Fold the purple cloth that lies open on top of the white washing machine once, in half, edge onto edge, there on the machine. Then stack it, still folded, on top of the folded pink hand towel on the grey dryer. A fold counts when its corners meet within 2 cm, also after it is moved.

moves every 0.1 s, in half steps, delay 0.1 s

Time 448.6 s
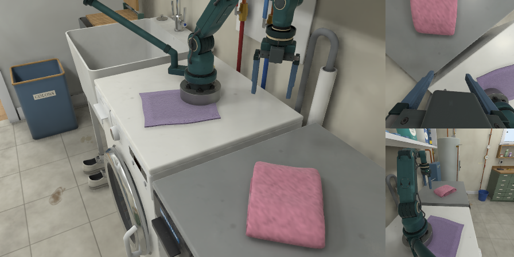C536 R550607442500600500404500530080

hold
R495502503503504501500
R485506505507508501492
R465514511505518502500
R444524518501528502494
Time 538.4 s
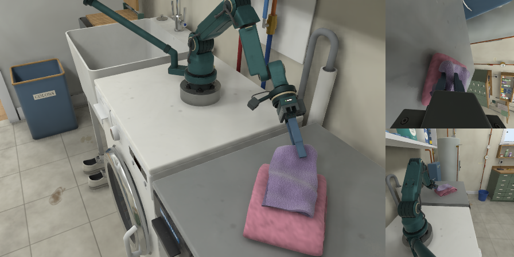C536 R564627400518557420486421440017

hold
R500500500500500500493
hold
hold
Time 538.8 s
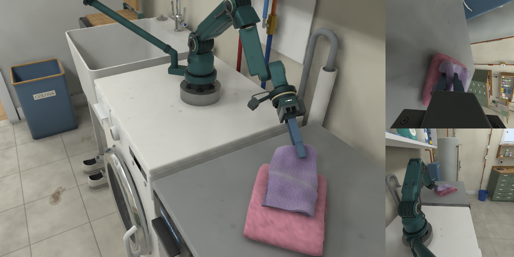C536 R564627400518557420486421440012

hold
R500500500500500500494
R500500500500500500494
hold
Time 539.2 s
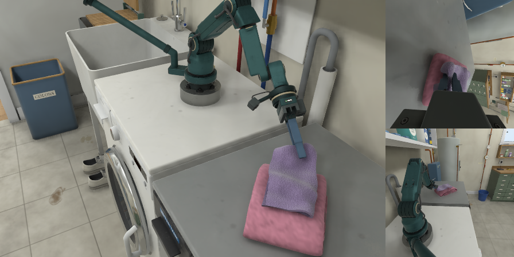C536 R564627400518557420486421440009

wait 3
R499492498498500501500
R499482498495500503500
R498466496491500504500
R498452496485500505500
R496440493483502506500
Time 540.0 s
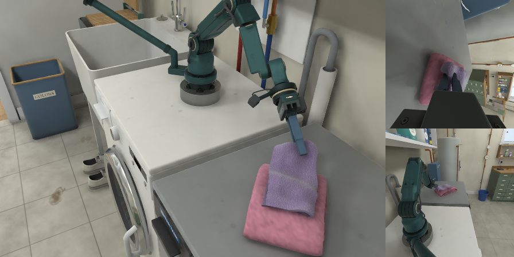C536 R563624400517555418487419443009

R495432489478502506500
R490426480477504507500
R486422476475504508500
R483418470475504508500
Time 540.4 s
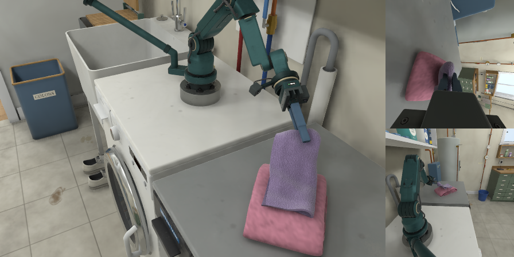C536 R562612397514545412489412453009

R481418465475504508500
R477420458477506507500
R473424451477506507500
R471428445478504506500
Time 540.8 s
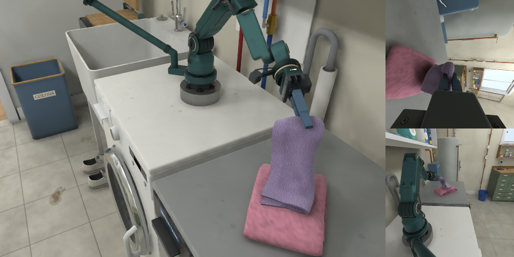C536 R559599391510533406492406466009

R470432443478504506500
R467438443483504506500
R467444443485506505500
R466452441487506504500
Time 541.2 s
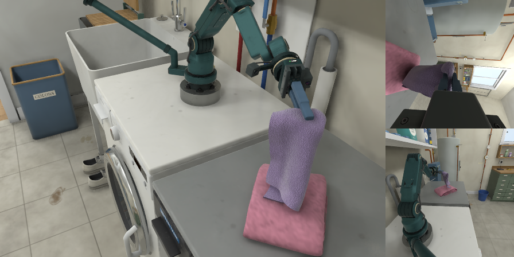C536 R554587382506523403495403477009

R466458441487504504500
R467464443488504504500
R468466444490504503500
R471472450
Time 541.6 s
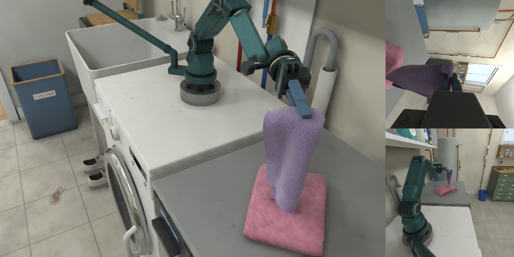C536 R548580371503516401497401484009

R473478453496504500500
R477486458
R478490460498502501500
R482492469498502501500
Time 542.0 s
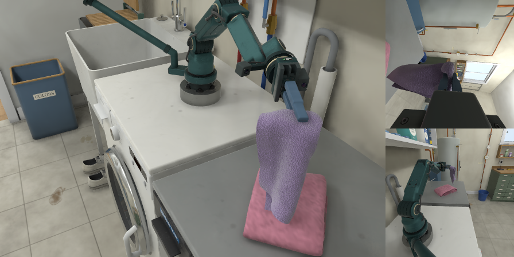C536 R543576363501514401497401486009

R487494478
R494496487
hold
hold
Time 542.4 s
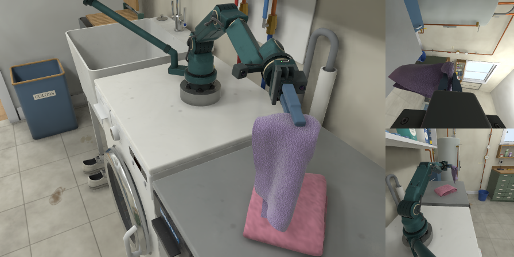C536 R541576360500514401497401486009

hold
hold
hold
hold
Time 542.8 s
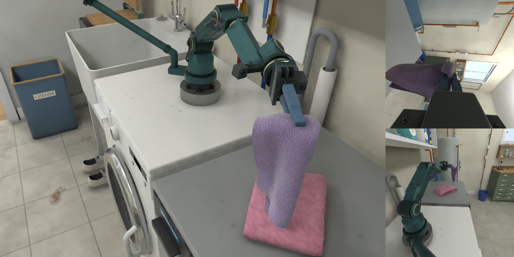C536 R541576360500514401497401486009

hold
hold
hold
hold
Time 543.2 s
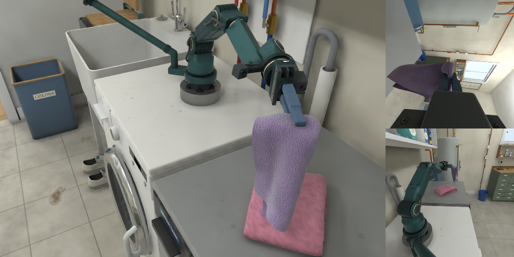C536 R541576360500514401497401486009

hold
hold
hold
hold
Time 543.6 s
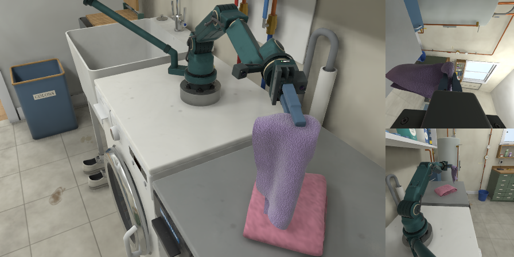C536 R541576360500514401497401486009

hold
hold
hold
hold
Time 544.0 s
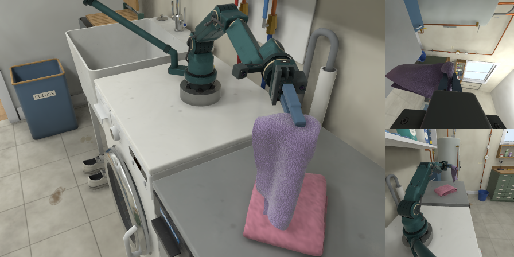C536 R541576360500514401497401486009

hold
R495498507503502496500
R488498517507506492500
R478498533514510484500
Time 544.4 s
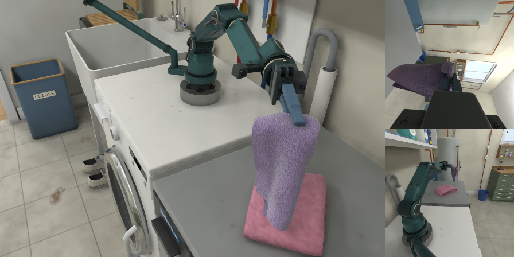C536 R540575360500515401496401485009

R469498546520514477500
R460498555523518471500
R457500561524520468500
R457502566526522467500
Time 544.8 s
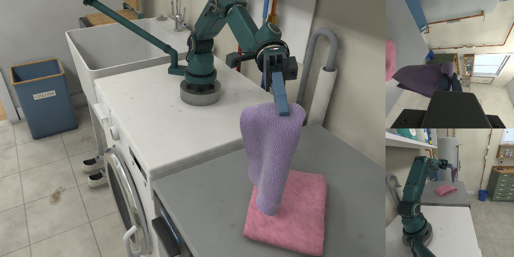C536 R535575368494526404481405475009

R458504568525522465500
R460508569524522463500
R466510570522522463500
R466510572522524463500
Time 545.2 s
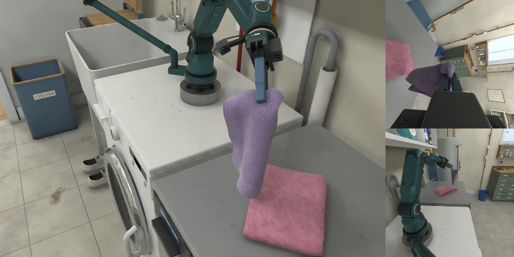C536 R528576381490543410456417465009

R466510572520524463500
R466510570520524463500
R467510570519524462500
R467510570520526463500
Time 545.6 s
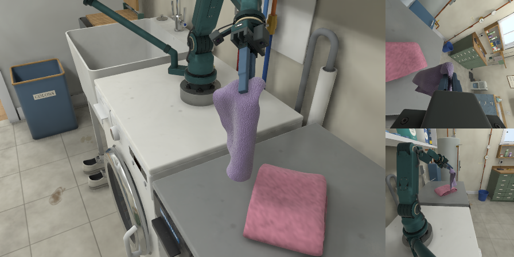C536 R522577392488554416437431465008

R470510570520526463500
R474512569521528465500
R477514567520530468500
R481516565519534471500
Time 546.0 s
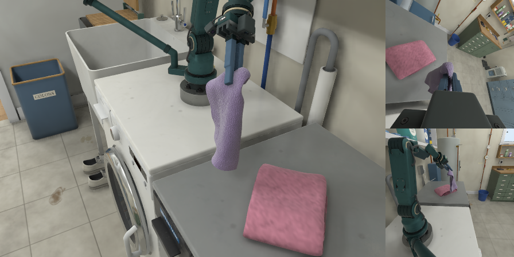C536 R517579404489565425419450469008

R484516566519534471500
R485516565520534472500
R485516565520534472500
R485516565520534472500
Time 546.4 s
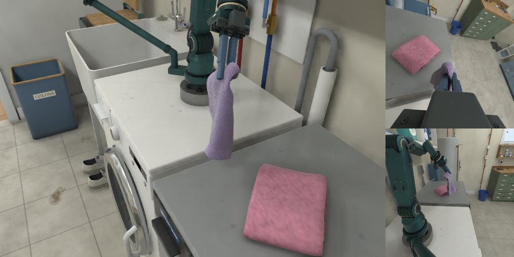C536 R514581415487575435407468482008

R485514565520536472500
R485516565520536472500
R485516565521536474500
R488516566522536476500
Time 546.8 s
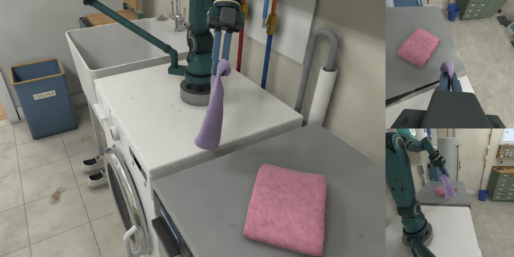C536 R512584427488585448401486501008

R490514565522536478500
R493512563522536480500
R496512560521534483500
R497510548518528487500
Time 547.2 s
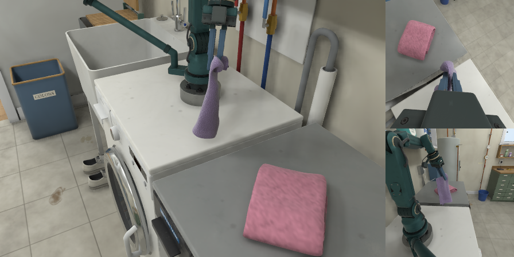C536 R510586437489591460402496519008

R499508534513520489500
R498504519508512494500
hold
hold
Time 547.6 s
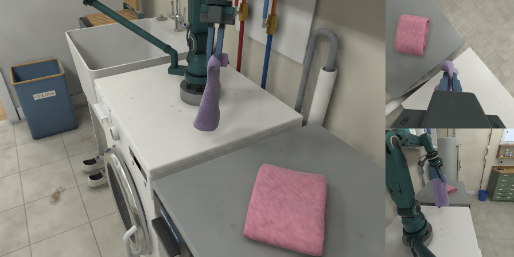C536 R510587443490594468404500529008

hold
hold
hold
hold
